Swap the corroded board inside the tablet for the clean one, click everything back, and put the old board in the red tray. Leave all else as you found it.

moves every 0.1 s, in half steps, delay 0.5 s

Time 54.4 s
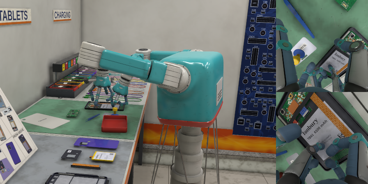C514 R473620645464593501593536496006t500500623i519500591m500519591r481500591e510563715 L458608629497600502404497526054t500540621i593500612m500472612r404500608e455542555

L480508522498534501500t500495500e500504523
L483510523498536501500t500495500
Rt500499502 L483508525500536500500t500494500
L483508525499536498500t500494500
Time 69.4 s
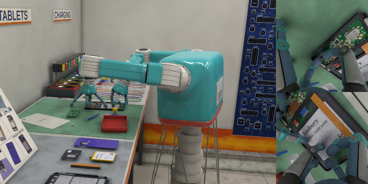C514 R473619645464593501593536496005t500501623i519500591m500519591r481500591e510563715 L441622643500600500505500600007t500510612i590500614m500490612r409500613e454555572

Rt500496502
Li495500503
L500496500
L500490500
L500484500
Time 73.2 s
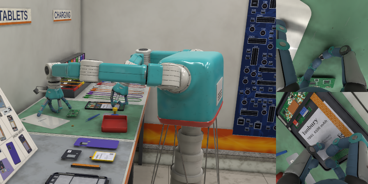C514 R474619645464593501593536496006t500500623i519500591m500519591r481500591e510563715 L403623620500600500426500568011t500512612i590500614m500488611r411500614e454559569

Li499500501r501500501
L499500498i497500502r501500501
L500488500
L503476501502496499500t500499499i505500495m500501499r494500495
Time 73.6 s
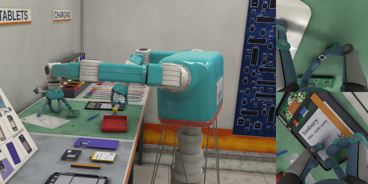C514 R474619645464593501593536496006t500500623i519500591m500519591r481500591e510563715 L403623620500600500426500568017t500515612i590500614m500485611r411500614e454559569

L519472517502486499500i508500493m500501500r493500494
L540474535500476500500
L562482551500472500500i504500497
L576492561499470498500i502500499
Rt500496502 L580498567499468498500
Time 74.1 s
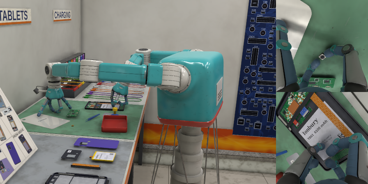C514 R473619645464593501593536496005t500501623i519500591m500519591r481500591e510563715 L403621620500600500426500568017t500515612i587500616m500485611r411500614e454558568

L581498569500470500500
L582498567500470500500
L582498567500468500500e508486542
L582498567500470500500
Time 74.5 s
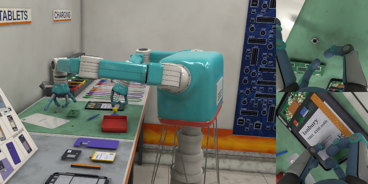C514 R473619645464593501593536496005t500501623i519500591m500519591r481500591e510563715 L414617628500600500415500553016t500515611i596500609m500486611r404500609e454554568

L579500564502470499500
L563502552501468497500
Rt500497502 L545504537499472498500
L524502519500482500500
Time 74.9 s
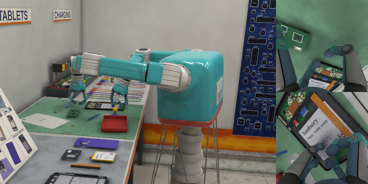C514 R473619645464593501593536496006t500500623i519500591m500519591r481500591e510563715 L432617643500600500405500532015t500515611i596500609m500486611r404500608e455552576

hold
hold
Rt500498502
hold
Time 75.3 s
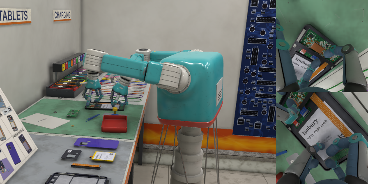C514 R474619645464593501593536496006t500500623i519500591m500519591r481500591e510563715 L448617655501600500400501510015t500515611i596500609m500486611r404500608e458551585

hold
L498506501
Rt500497501 L499514503
L499518503
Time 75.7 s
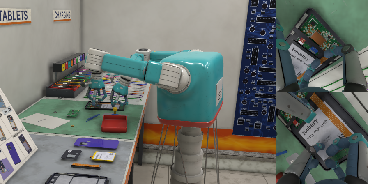C514 R473619645464593501593536496006t500500623i519500591m500519591r481500591e510563715 L450618657500600500400500504015t500515611i596500609m500486611r404500608e458551585

L498514501
L499510498
L500506500
Rt500498502
hold
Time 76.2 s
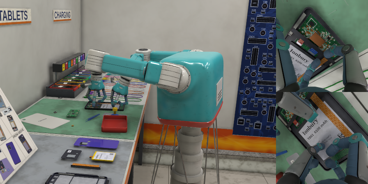C514 R473619645464593501593536496006t500500623i519500591m500519591r481500591e510563715 L450620657500600500400500504015t500515611i596500609m500486611r404500608e458552586

Lt500496500m500504500
Lm500505500
Lt500496500
Rt500498502 Lt500496500m500505500
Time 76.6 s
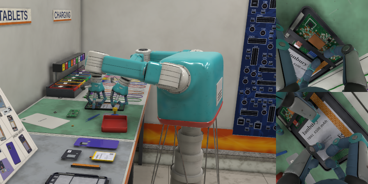C514 R473620645464593501593536496006t500500623i519500591m500519591r481500591e510563715 L450622657500600500400500504015t500515611i596500609m500486611r404500608e458553586

Lt500496500m500505500
Lt500496500m500505500
Lt500501500m500501499
Lt500499498i499500501m500503497r502500502
Li498500502
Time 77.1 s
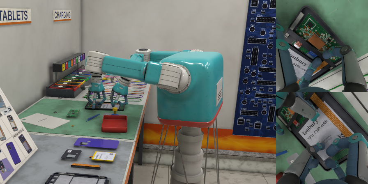C514 R473619645464593501593536496006t500500623i519500591m500519591r481500591e510563715 L450622657500600500400500504007t500511611i596500609m500490611r404500608e458553586

L497496499t500497499i497500502m500504498r503500503
L497492499i497500502r504500504
L500490500r505500504
Rt500497501 L500488500i496500503r503500502
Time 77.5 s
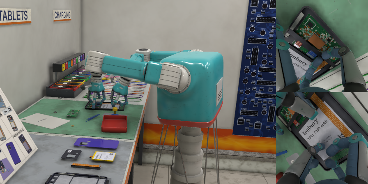C514 R473619645464593501593536496005t500500623i519500591m500519591r481500591e510563715 L450622657500600500400500504004t500509611i596500609m500492612r404500608e458553586

L500484500r501500500
L500484500r501500501
L500490500
hold
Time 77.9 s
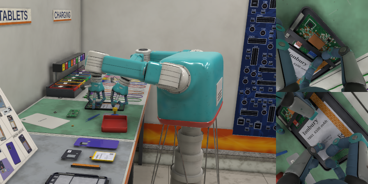C514 R473619645464593501593536496005t500500623i519500591m500519591r481500591e510563715 L450621657500600500400500504003t500509611i593500611m500492612r407500611e458553586

Lr500500499
Rt500498502
Rt500499502 L497496499500502500500
R503514503 L483490482500506500500r501500500
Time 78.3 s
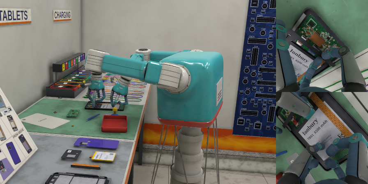C514 R473620645464593501593536496006t500500623i519500591m500519591r481500591e510563715 L450618657500600500400500504003t500509612i589500614m500492612r409500613e458551585

R503506503 L465484461500510500500
R503498503 L451488443500512500500r500500501
R507492502 L440494432500514500500
R527490499t500498501 L437496427500514500500
